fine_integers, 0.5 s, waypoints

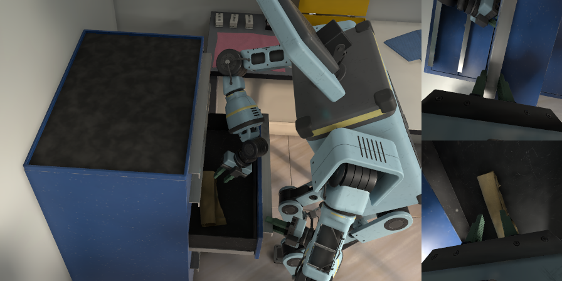R 400 -84 606, 53 0 -85, -85 -1 -53, 36. L 229 115 623, 94 -33 1, 1 0 -100, 24. Base. Camera 406 990 1961, 3 -68 -73, -100 -6 3
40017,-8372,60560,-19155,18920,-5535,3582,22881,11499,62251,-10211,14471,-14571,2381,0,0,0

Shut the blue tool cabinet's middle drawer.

33946,-10548,68898,-19148,18942,-5556,3582,22755,11554,62165,-10130,14533,-14513,1191,-28,3,3
